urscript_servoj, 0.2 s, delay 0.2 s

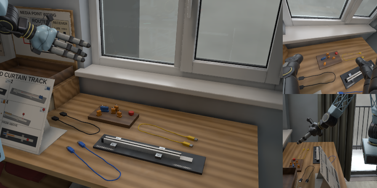R joints -59 13 -34 136 78 -32 37, 645 116 340, 76 -30 -58, -21 -95 22, 146, tips 0 -86 176, 30 124 158, 0 83 179, -30 124 158. Torso joints 524. Camera -115 -736 666, 76 50 -42, 55 -83 1
servoj([-1.0303, 0.2285, -0.5933, 2.3794, 1.3531, -0.5578, 0.6471])
rq_move(11)
set_thumb([0.000, -0.086, 0.176])
set_index([0.030, 0.124, 0.158])
set_middle([0.000, 0.083, 0.179])
set_ring([-0.030, 0.124, 0.158])
set_torso([0.524])

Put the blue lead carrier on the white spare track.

servoj([-0.8483, 0.2656, -0.5152, 2.4162, 0.8601, -0.4555, 1.2212])
rq_move(59)
set_thumb([0.000, -0.073, 0.175])
set_index([0.030, 0.125, 0.157])
set_middle([0.000, 0.065, 0.178])
set_ring([-0.030, 0.125, 0.157])
